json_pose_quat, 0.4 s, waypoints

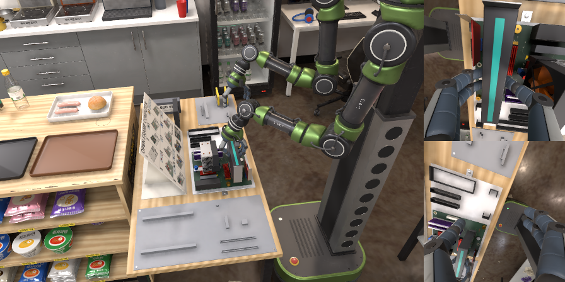R 389 -317 193, 0 0 -100, -91 -40 0, 102, tips 0 -60 145, 12 59 146, -12 59 146. L 444 -45 110, -6 -1 -100, 100 0 -6, 29, tips 0 23 144, 12 -23 145, -12 -23 146. Base. Camera 614 963 1068, -6 -75 -65, -99 11 -4
{"right": {"position": [0.389, -0.317, 0.193], "rotation": [0.001, -0.838, 0.546, -0.002], "gripper": 0.102, "thumb": [0.000, -0.060, 0.145], "index": [0.012, 0.059, 0.146], "middle": [-0.012, 0.059, 0.146]}, "left": {"position": [0.444, -0.045, 0.110], "rotation": [0.018, -0.706, -0.707, 0.025], "gripper": 0.029, "thumb": [0.000, 0.023, 0.144], "index": [0.012, -0.023, 0.145], "middle": [-0.012, -0.023, 0.146]}, "base": [0.000, 0.000, 0.000]}

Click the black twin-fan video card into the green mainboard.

{"right": {"position": [0.389, -0.317, 0.194], "gripper": 0.103, "thumb": [0.000, -0.061, 0.145]}, "left": {"position": [0.441, -0.043, 0.095], "rotation": [0.021, -0.706, -0.707, 0.026], "gripper": 0.015, "thumb": [0.000, -0.011, 0.126], "index": [0.012, 0.004, 0.135], "middle": [-0.012, 0.005, 0.135]}}
